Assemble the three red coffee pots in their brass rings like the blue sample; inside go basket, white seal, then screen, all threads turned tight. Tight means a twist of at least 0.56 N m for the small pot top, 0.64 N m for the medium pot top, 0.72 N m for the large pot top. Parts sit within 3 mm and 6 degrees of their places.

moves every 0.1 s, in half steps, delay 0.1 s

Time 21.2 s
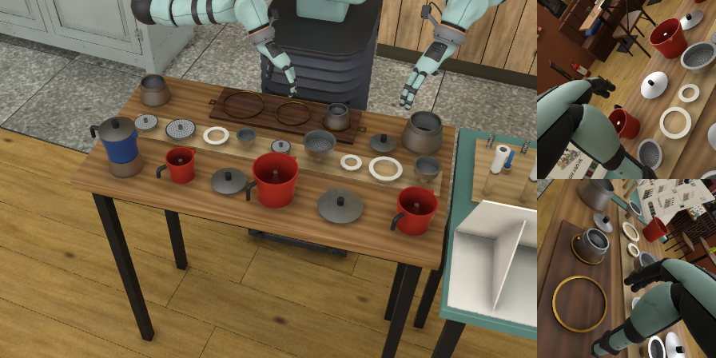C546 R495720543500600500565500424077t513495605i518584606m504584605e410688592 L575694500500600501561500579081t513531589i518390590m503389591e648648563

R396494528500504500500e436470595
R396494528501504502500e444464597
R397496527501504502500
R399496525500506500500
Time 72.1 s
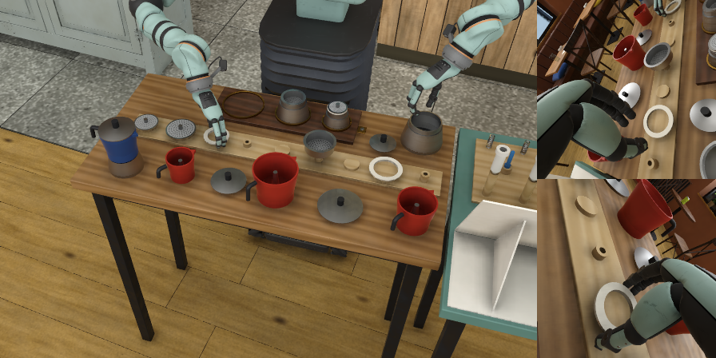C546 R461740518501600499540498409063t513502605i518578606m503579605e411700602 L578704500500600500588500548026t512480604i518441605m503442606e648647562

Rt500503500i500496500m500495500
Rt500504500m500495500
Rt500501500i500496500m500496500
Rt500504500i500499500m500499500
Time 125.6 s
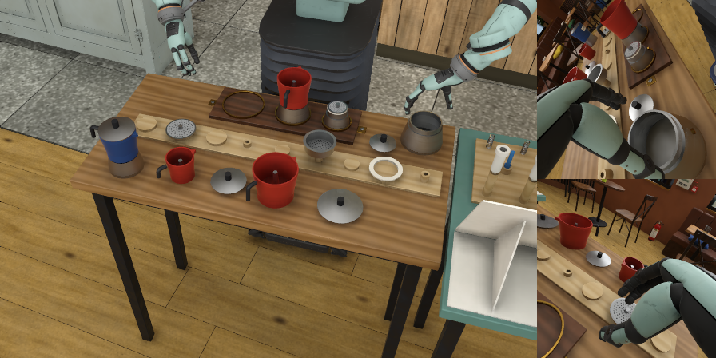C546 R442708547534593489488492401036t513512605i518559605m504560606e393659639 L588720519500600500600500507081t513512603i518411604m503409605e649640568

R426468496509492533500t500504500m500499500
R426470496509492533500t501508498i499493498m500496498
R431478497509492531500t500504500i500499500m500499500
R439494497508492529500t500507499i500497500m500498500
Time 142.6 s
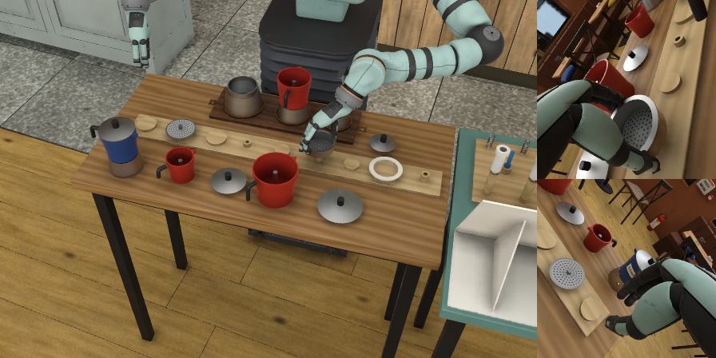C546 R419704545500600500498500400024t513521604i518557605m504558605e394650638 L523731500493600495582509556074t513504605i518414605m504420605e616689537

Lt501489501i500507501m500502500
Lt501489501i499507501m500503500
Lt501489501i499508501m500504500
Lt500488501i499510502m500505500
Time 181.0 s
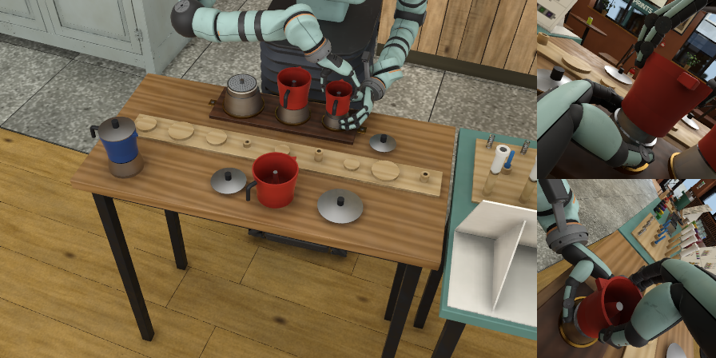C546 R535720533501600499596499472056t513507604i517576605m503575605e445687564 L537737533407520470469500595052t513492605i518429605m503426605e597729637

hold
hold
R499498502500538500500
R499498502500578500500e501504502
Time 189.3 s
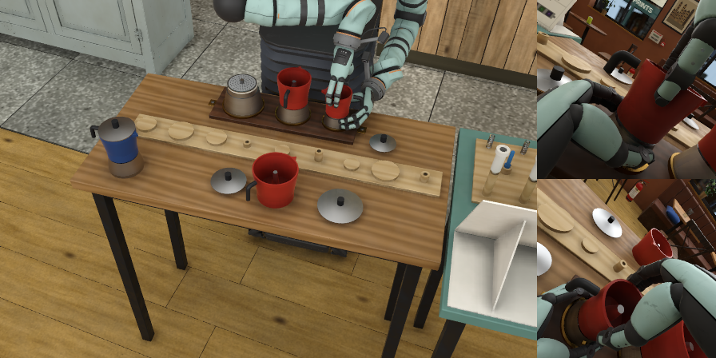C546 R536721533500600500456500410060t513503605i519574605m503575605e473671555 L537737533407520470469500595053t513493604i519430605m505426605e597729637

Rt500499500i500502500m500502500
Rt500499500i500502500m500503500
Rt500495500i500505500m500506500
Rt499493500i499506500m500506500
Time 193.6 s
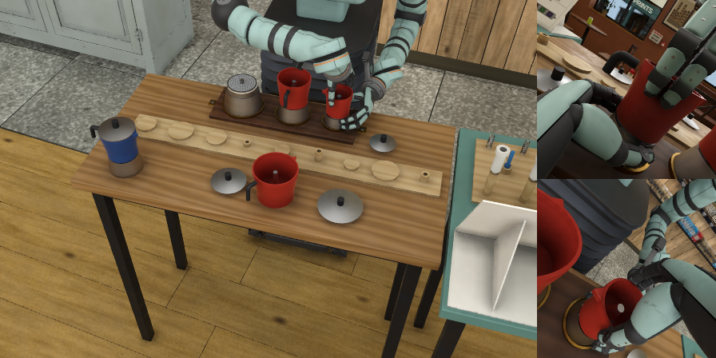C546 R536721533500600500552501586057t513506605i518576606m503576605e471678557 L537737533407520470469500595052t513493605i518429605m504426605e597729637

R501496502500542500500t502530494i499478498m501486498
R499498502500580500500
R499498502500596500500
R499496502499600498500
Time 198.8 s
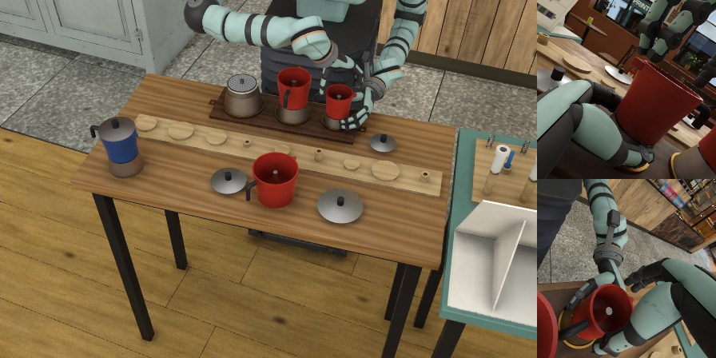C546 R536716533500600500584500555075t513496604i518583605m504583605e459680558 L537737533407520470469500595052t513493605i518429605m504426606e597729637

R501502502501406502500
R501520502501442502500
R499536502
R497526503498498501500
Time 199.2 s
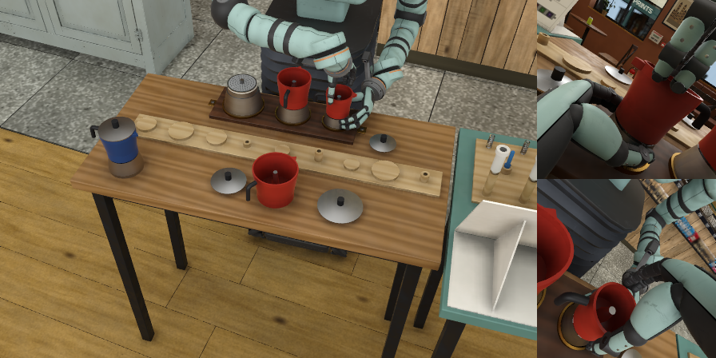C546 R536721533500600501552500586075t513496604i518583605m504583605e471678557 L537737533407520470469500595052t513493605i518429605m504426606e597729637

hold
hold
Rt500504500i500498500m500497500
R499498502t500510500i500492500m500492500
Rt500513500i500489500m500488500
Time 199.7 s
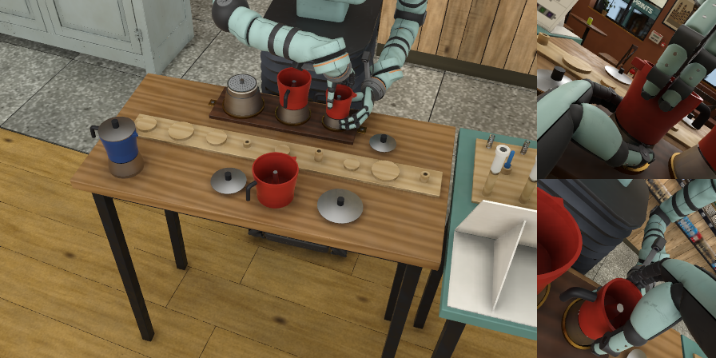C546 R536722533500600500552500586068t513500604i518580606m504580605e471679557 L537737533407520470469500595052t513493605i517429605m504426606e597729637

R499498502t500507500i500489500m500488500
Rt500502500i500501500m500500499
Rt500513500i500495501m500498500
Rt501526498i499487500m500494499
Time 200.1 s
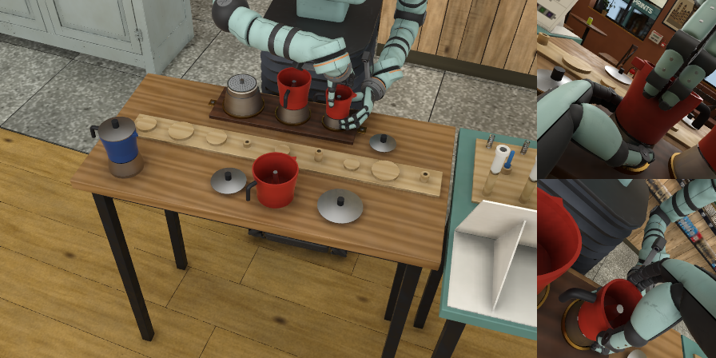C546 R536722533500600500552500586060t513504604i518577606m504577605e471679557 L537737533407520470469500595052t513492605i517429605m504426606e597729637

Rt502533495i499479499m500489499
R499496502500506500500t502531495m500488499
R501498502500542500500t502531494i499479498
R501498502500582500500
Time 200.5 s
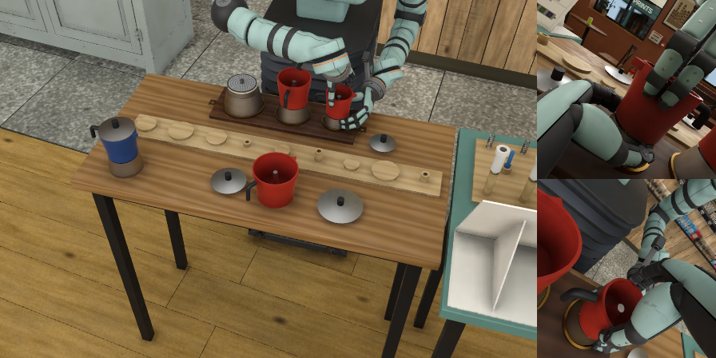C546 R536722533499600500563500578057t512506605i518576606m504576605e467680558 L537737533407520470469500595052t513492605i517429605m504426606e597729637

R497498503500598500500
R497498503500600500500e424530524
R499498502499600498500
R501498502499600498500
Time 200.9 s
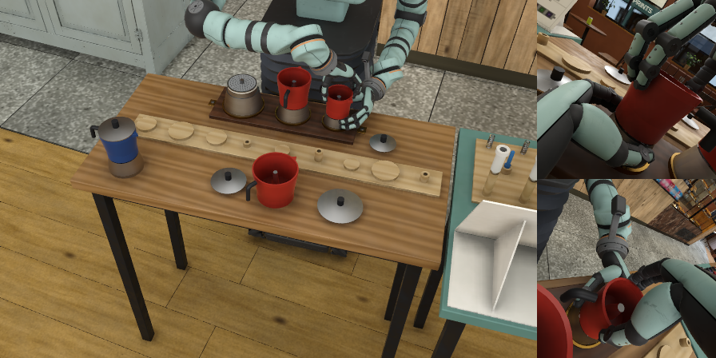C546 R536722533499600500600501504057t512507605i518576605m504576605e451686562 L537737533407520470469500595052t513492605i517429605m504425606e597729637

R501498502500600500500e460500511
R500498500500600500500
R500498500500600500500e501504502
R500498500498598501500
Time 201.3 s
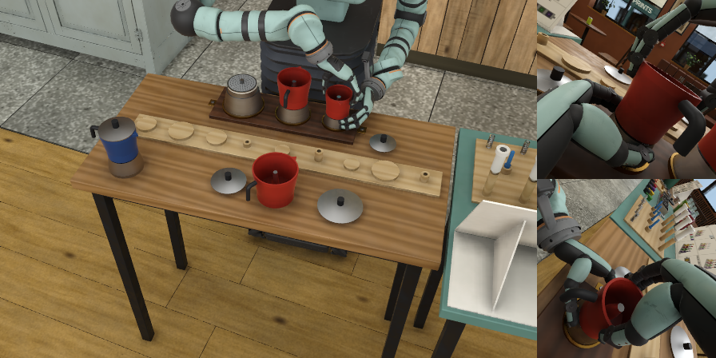C546 R536722533499600501575501434057t512507605i518576605m504576605e446686563 L537737533407520470469500595052t513492605i517429605m504425606e597729637

R500498500498578499500
R500496500499558498500
R500496500500548500500
R500496500500542500500
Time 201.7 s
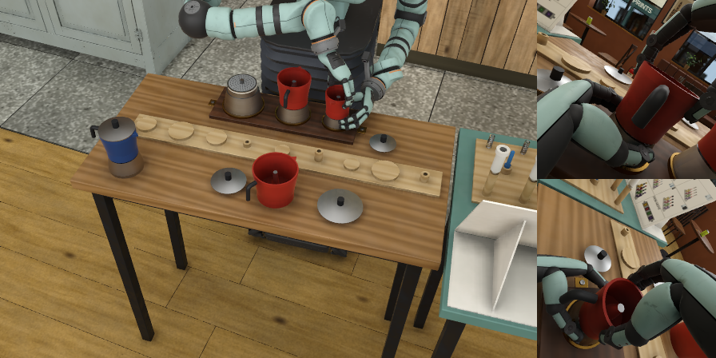C546 R536722533500600500540500408057t510506604i519575605m504576605e452686562 L537737533407520470470500595052t513492605i518429606m504425606e597729637

R498496501500526500500t506531494
hold
R499496502
R499496502500502500500
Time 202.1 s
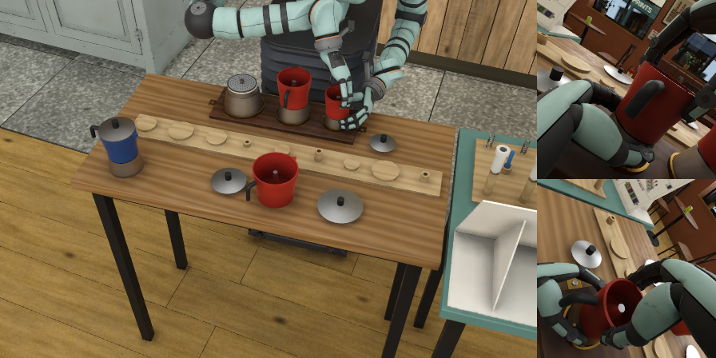C546 R536722533501600500533500406057t510506604i519575605m504576605e454686562 L537737533407520470470500595052t513492605i518429606m504425606e597729636

hold
Rt508531494
R498496501500506500500
R498496501500522500500
R499496502501538502500
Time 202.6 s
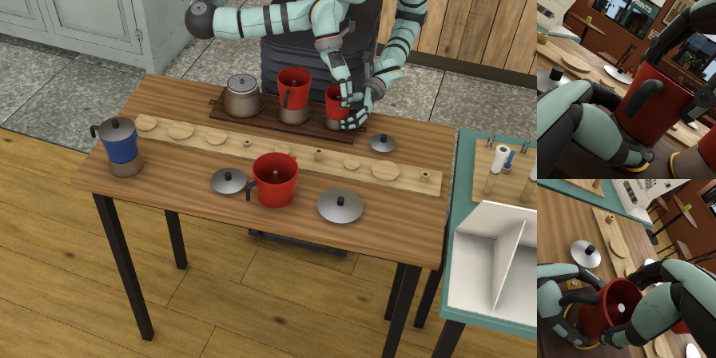C546 R536722533501600500527500404057t511506605i519575605m504576605e455686561 L537737533407520471470500595052t513492605i518429606m504425606e598729636

R501496502501546502500
R500496500500544500500t509531494
R500496500500528500500 Lt499470493i500521496m499513497
hold
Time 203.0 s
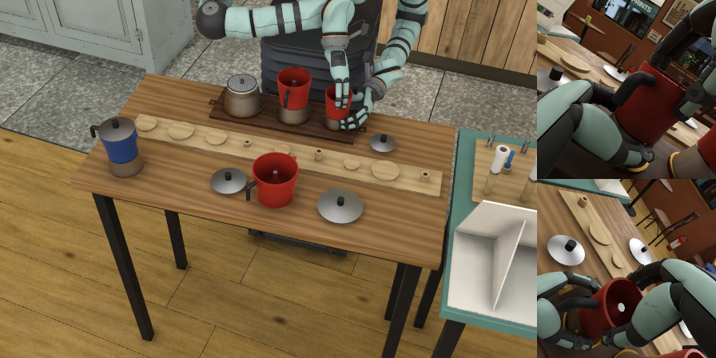C546 R536722533500600501500501400056t509507604i520575605m504576605e461686560 L537737533406520471471500596053t513492604i518428606m504425606e598729636

Rt513531494i496480499
L501498502499496498500
hold
hold
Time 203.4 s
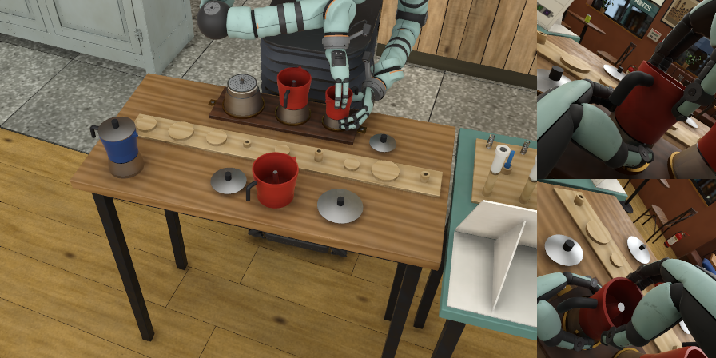C546 R536722533500600500500500400056t510507604i520575606m504576605e462685560 L537737533406521471471500596053t513492604i519429605m504425606e598729636

R498496501500526500500t514531493i495479498
R498496501500544500500
R501496502500532500500
R500494500 Lt502470494
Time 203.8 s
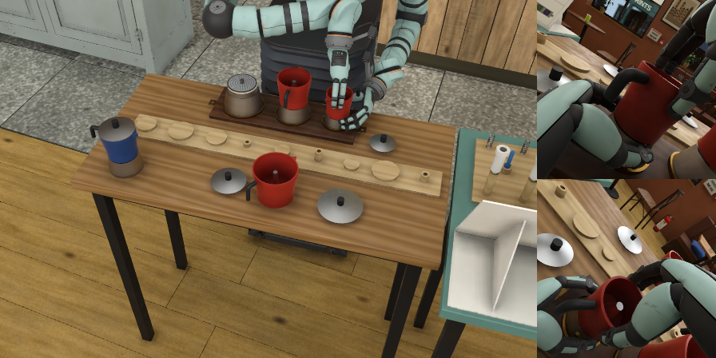C546 R536722533501600500481500402056t513506604i518575606m503574605e466684559 L536737533406521471471500596051t512491604i519430605m504425606e597729636

hold
hold
R500496500500518500500
R500496500500532500500e526464488
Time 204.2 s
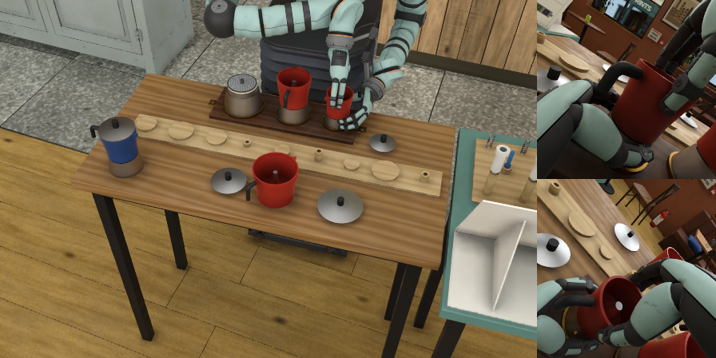C546 R536722533501600500477501403056t514506604i518575606m503574605e467683559 L536737533406521471471500596051t513491604i519430605m504425606e597729636

R500494500500538500500e531442483
R500494500500536500500e529438484
R500494500499524502500
R500494500
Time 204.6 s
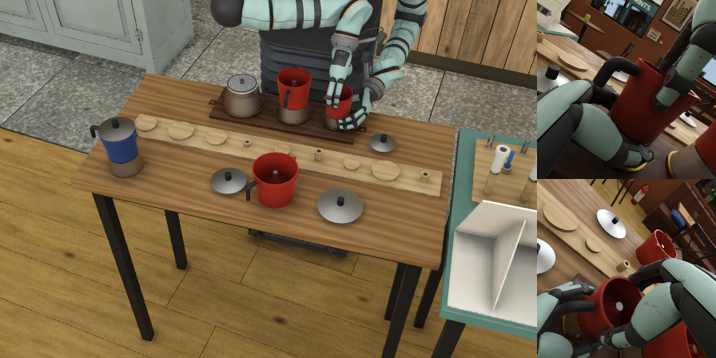C546 R536722533500600500457500410057t511505604i518575606m504574605e472673556 L536737533406520472471500596051t514491604i519430605m504425606e597729636

Rt514533493i497480498
R500496500500506500500
Rt511525497i497485499m499494499 Lt500478496i499515498m500510498
Rt504509500i499495500m500498500 Lt500492500i499505500m500503500
Rt500499500i500501500m500501500e503482497 Lt500501500i500499500m500499500
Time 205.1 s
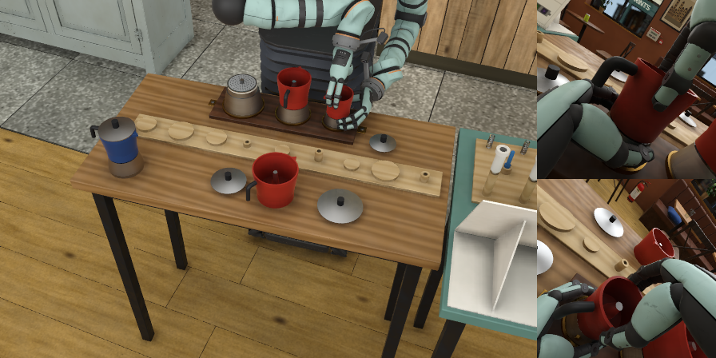C546 R536722533500600500457500410058t510504604i519575606m504575605e472673556 L536737533406521472471500596053t514492604i519429605m505425606e597729636

Ri500501500m500501500 Lt500501500i500499500m500499500
Rt501499500i499502500m500502500 Lt499501500i500499500m500498500
Rt501499500i499502500m500503500 Lt499501500i500499500m500498500
Rt502495500i499506500m500506500 Lt499505500i500496500m500495500
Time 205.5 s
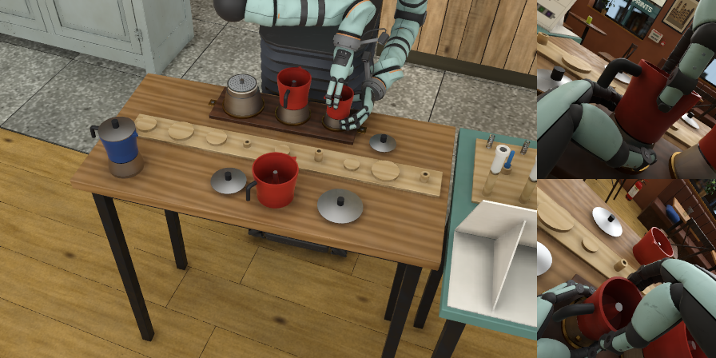C546 R536722533500600500455500411063t509502604i518577606m504576605e473671555 L537738533407521470469500595058t514495604i519427605m505423606e597729637

Rt503488500i500508500m500510500 Lt499512500i499489500m499490500
R499496502t503488499i500507500 Lt499512500i499488500m499488499
Rt502494500i500505499m500504500 Li499493500m499493500
Rt501500501i500501500 Lt500502500m500499500
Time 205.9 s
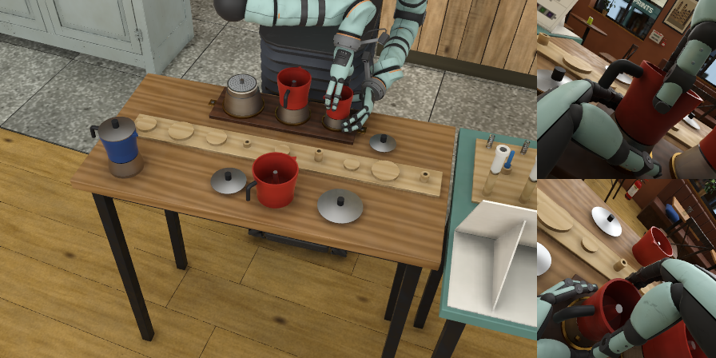C546 R536722533500600500455500411081t513490603i518586605m504586606e473670555 L537738533407521470469500595081t513508604i518414605m504411606e597729637

Rt500503501i500499500e499494498 Lm500503500
hold
R499496502e499490498
L499496502m500501500
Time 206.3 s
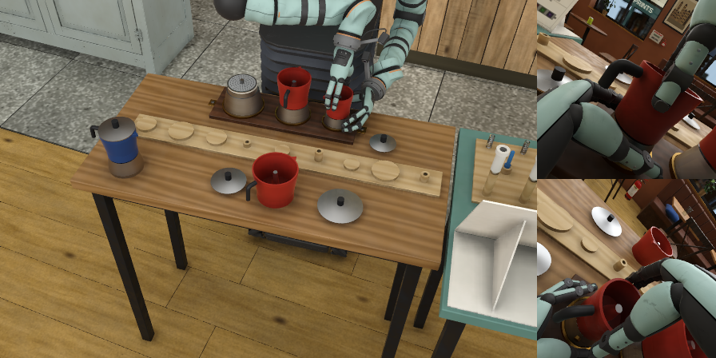C546 R536722533500600500455500411080t513493604i518585605m504586606e473669555 L537738533407521470469500595080t513507604i518415606m504414606e596729637

R499496502i500501500
R499490502 L501494504
R497462503500498500500 L517492508
R488436503500494500500t500498499i500502499m500503499e484434494 L535490513
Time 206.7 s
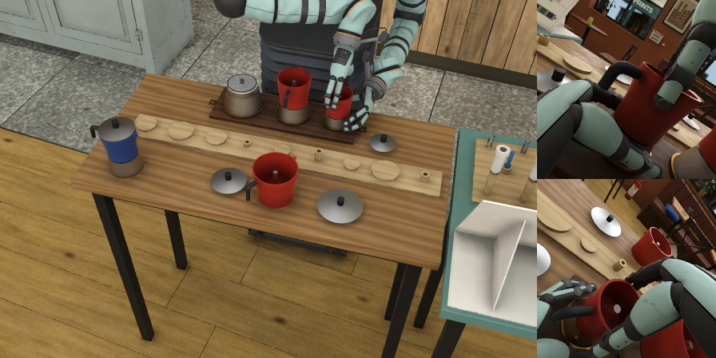C546 R536719533500600500455500410081t513493604i518586605m504586606e473666555 L539737534407521470469500595080t513507604i518415606m504414606e598728638

R459434510500486500500t500492496i500508496m500509497e447436496 L551484519
R426444517502476499500t500487494i500513493m500513494e404468505 L561476524
R402460520502472499500t500487493i500513492m500513493e378500516 L558470521498506492500
R390476521500472500500t498491495m500508495e367522529 L548466514496512485500
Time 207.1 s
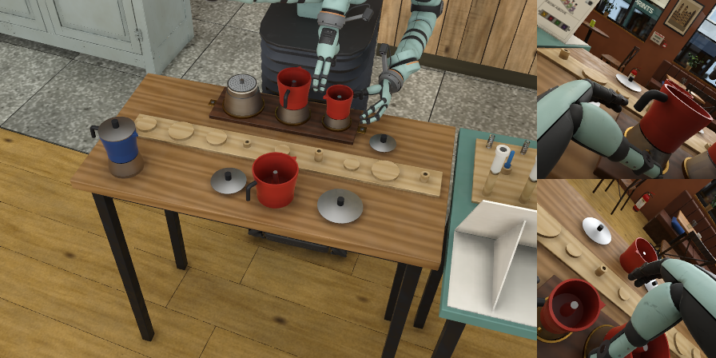C546 R522707535501600500470500404081t513482599i518597599m504598600e454657556 L551733538407523471471501596080t513507604i518415606m504415606e613722640

R390486521501472502500e367536544 L534466495493516477500
R390488521501470502500t500498498 L523468477492518471500
R390490521501470502500 L518468468493518469500
R390492523502472501500t501500500 L516468468493518469500t500497500m500502500
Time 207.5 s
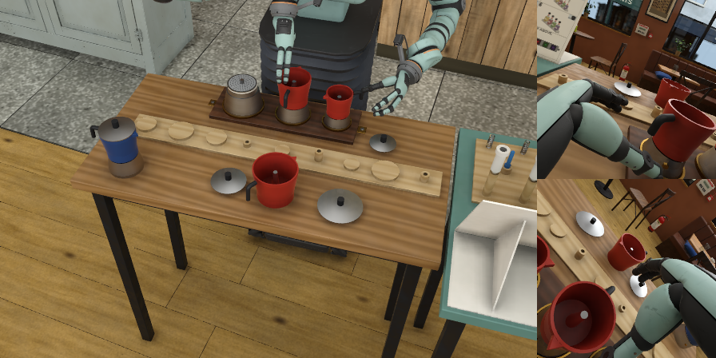C546 R498704539501600500493500400081t512477596i518601596m504601598e425665569 L558727534410541482485511598080t513507604i518415606m504415606e625720631

R390490523502472501500 L517468470493518469500t500495500i500503500m500504500
R390488521501472502500e399520626 L518468470493518469500m500504500e552482421
R390488521500472500500 L517468470494520471500i500503500m500503500e552474419
R390490523500472500500 L516470468494520471500t500497501i499500500m500501500e551464417
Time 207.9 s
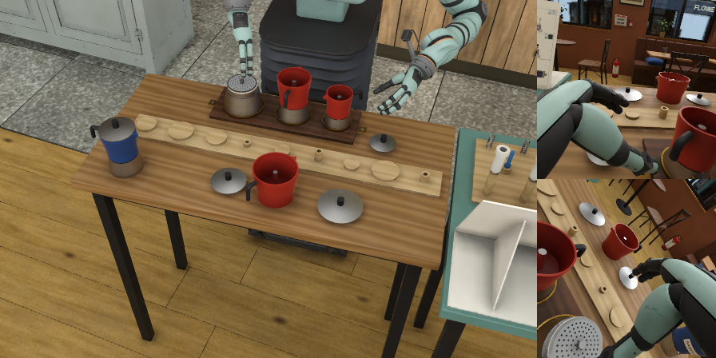C546 R471702545501600501517500401081t512477596i518601596m504602598e402669597 L562720526422563494506517598071t513502604i518418606m504419606e637716614

R392492522501470502500 L516470468493518469500t500490501i500504501m500503500e549454417
R393492520501470502500 L517468470493518469500t500498500i500499500m499500500
R395494519500472500500 L517470470493518469500t500495500i500503500m500502500
R402496520500474500500 L517470470493518469500t500506499i500500499m500499500
